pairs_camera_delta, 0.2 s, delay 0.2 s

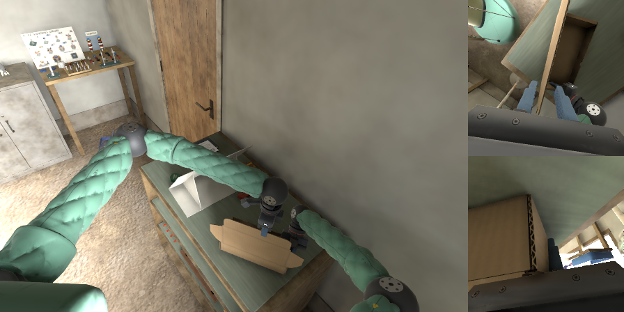R 231 449 1147, -27 96 8, 93 28 -25, 9. L 114 261 960, -4 74 68, 37 -62 70, 34. Base. Camera 1135, 4 -73 -68

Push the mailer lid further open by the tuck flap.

R: position x=-1 y=+8 z=+1 rotation rx=-2.6 ry=-0.6 rz=+0.5 grip=-9 | L: position x=-3 y=+37 z=+35 rotation rx=-0.1 ry=+0.3 rz=+0.4 grip=-34 | base forward=+0 left=+0 turn_left=+0.0
